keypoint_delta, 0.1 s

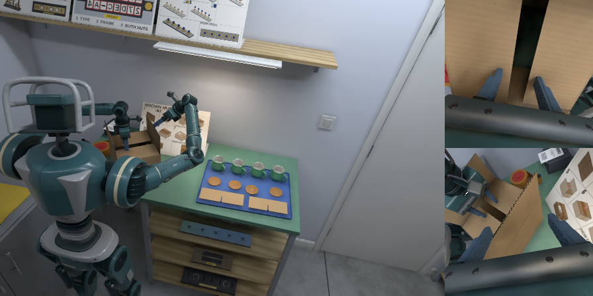R -246 784 1262, -72 69 12, 30 15 94, 98. L -412 892 1180, 1 100 0, 40 0 -92, 56. Base. Camera 1104, 6 59 81, 100 -10 0

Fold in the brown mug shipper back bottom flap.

R512521536504498491495501493 L500502501501501495498501503
